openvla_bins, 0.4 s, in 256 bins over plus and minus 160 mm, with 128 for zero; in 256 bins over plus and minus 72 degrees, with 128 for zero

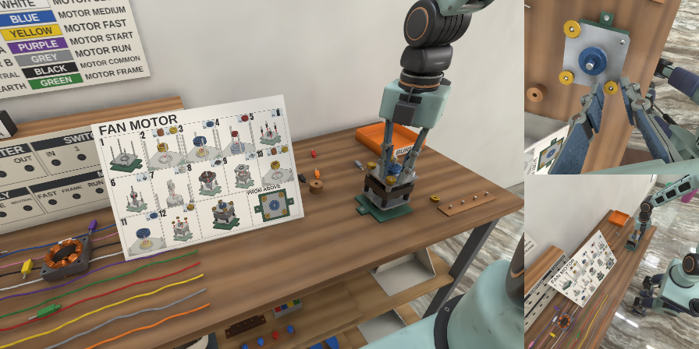R 283 -8 579, 6 81 59, 75 35 -55, 26. Base. Camera 489, -6 -81 -59

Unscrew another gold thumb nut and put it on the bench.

128 124 125 134 202 182 49 128 128 128
